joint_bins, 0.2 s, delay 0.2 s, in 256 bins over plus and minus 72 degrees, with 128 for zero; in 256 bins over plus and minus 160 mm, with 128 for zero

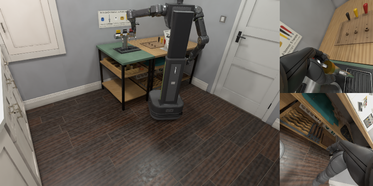R joints -40 13 0 83 1 -11 -2, 163 -299 660, -7 -19 -98, 99 13 -10, 81, tips 13 -10 103, 18 89 104, 3 90 105, -11 90 102, -24 88 86. L joints 52 72 -70 89 77 -38 4, 532 415 992, -2 1 -100, -97 23 2, 39, tips 13 -14 104, 20 -65 105, 5 -65 106, -8 -34 55, -18 -33 49. Torso joints 864. Base. Camera -1793 637 1515, 83 -12 -55, -12 -99 5

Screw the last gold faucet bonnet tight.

128 128 128 128 128 128 128 255 128 128 128 128 128 128 128 128 128 128 128 128 128 128 128 127 121 131 129 114 101 163 123 128 128 128 128 128 128 128 128 128 128 128 128 128 128 128 128 128 128 128
